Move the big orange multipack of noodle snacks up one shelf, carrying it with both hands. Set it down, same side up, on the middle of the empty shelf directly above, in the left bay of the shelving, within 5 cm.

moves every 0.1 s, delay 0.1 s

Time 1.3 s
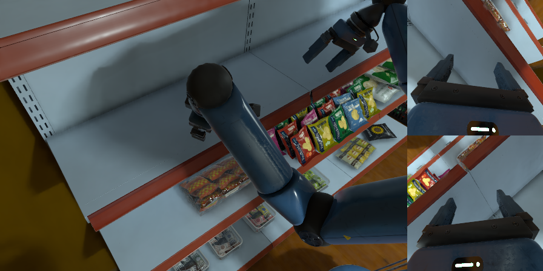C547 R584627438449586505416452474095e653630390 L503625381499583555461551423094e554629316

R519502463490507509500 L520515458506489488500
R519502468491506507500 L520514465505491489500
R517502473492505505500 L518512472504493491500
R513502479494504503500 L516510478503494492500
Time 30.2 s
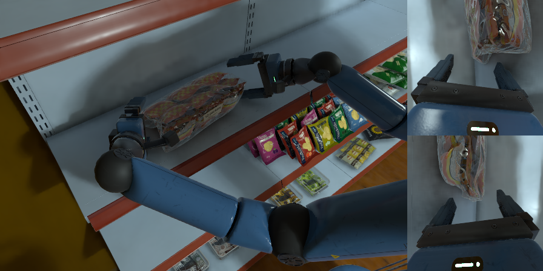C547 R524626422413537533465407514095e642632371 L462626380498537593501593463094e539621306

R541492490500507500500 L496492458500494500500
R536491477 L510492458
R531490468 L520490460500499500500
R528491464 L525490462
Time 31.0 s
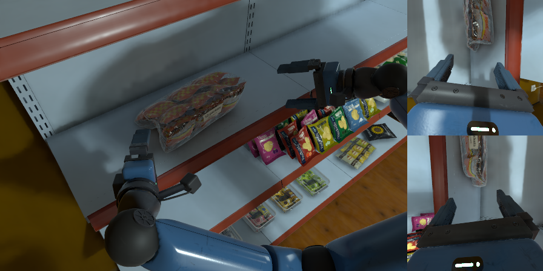C547 R552619401416537540467407517095e663642359 L472619347491537592504593463094e549631291

R513495480 L514495481
R508497489 L508497490
R503500497
L500500501
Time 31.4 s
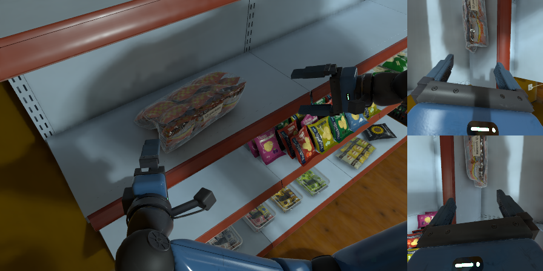C547 R557617394416537540467407517095e668643356 L477618340491537592504593463094e553633288

hold
hold
hold
R500499499
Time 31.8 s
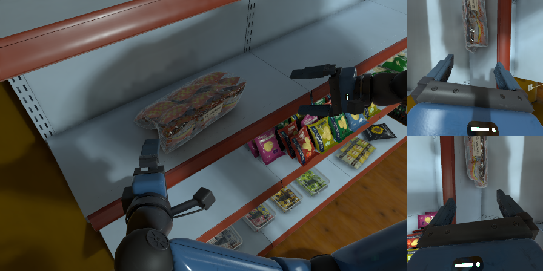C547 R557618394416537540467407517095e669643356 L477618340491537592504593463094e553633288

R500499499
R500499499
hold
hold
hold
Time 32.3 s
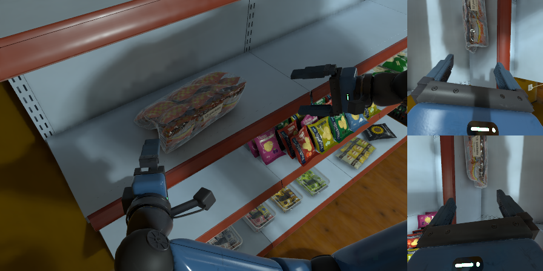C547 R557617394416537540467407517095e668643356 L477618340491537592504593463094e553633288

hold
hold
hold
hold
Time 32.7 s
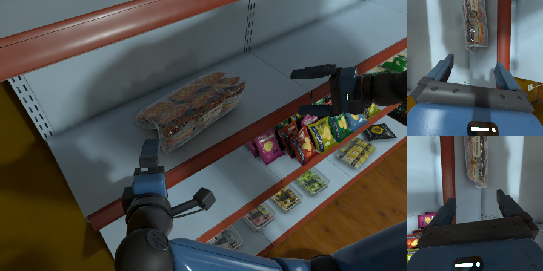C547 R557617394416537540467407517095e668643356 L477618340491537592504593463094e553633288

hold
hold
hold
hold
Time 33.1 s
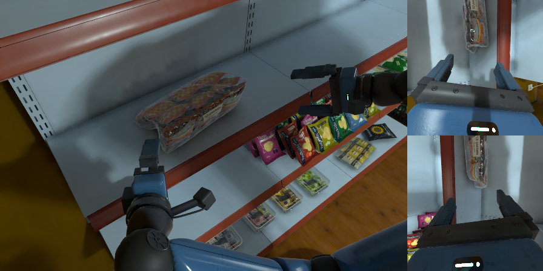C547 R557617394416537540467407517095e668643356 L477618340491537592504593463094e553633288

done
